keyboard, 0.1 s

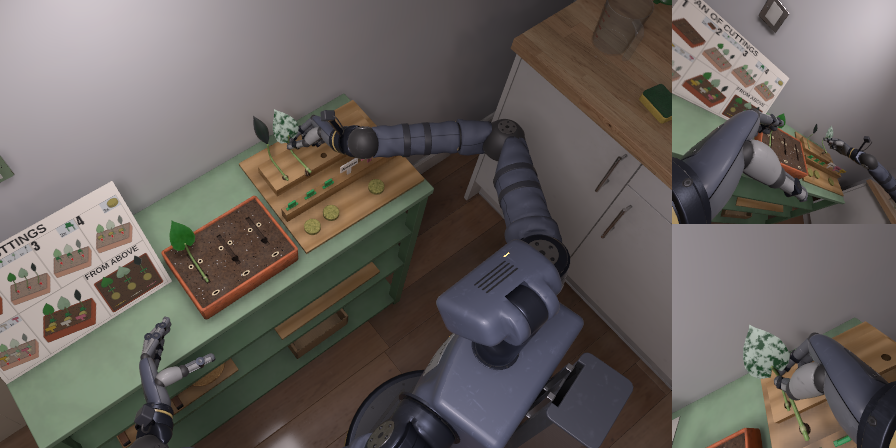R -85 1329 941, -80 58 -12, -3 16 99, 0, tips 15 38 124, 16 54 126, 7 45 64, -10 42 56, -22 41 51. L -265 1226 404, 61 19 77, 79 -6 -61, 96, tips 15 12 123, 21 -106 124, 4 -106 125, -13 -107 122, -28 -104 102. Base. Camera 1480, 2 88 47, 100 -2 0

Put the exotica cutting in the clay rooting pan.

R> a15 s18
